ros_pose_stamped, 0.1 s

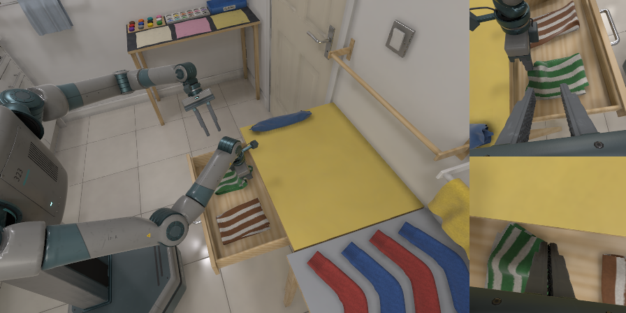R 752 56 696, 27 10 -96, -1 -99 -11, 3. L 654 211 870, 16 -59 -79, -98 1 -21, 40. Base. Camera 582 -583 1641, 12 63 -77, 95 -29 -9
right_pose: {position: {x: 0.7521, y: 0.0559, z: 0.6958}, orientation: {x: -0.989, y: 0.014, z: -0.134, w: 0.055}}
right_gripper: {position: 0.0027}
left_pose: {position: {x: 0.6536, y: 0.2106, z: 0.8704}, orientation: {x: 0.643, y: -0.694, z: 0.287, w: 0.148}}
left_gripper: {position: 0.0400}
base: {forward: 0.0000, left: 0.0000, turn_left: 0.000}

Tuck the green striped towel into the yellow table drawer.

right_pose: {position: {x: 0.7429, y: 0.0539, z: 0.7124}, orientation: {x: -0.986, y: -0.036, z: -0.144, w: 0.078}}
right_gripper: {position: 0.0003}
left_pose: {position: {x: 0.6536, y: 0.2106, z: 0.8702}, orientation: {x: 0.643, y: -0.694, z: 0.287, w: 0.148}}
base: {forward: 0.0002, left: 0.0000, turn_left: 0.000}
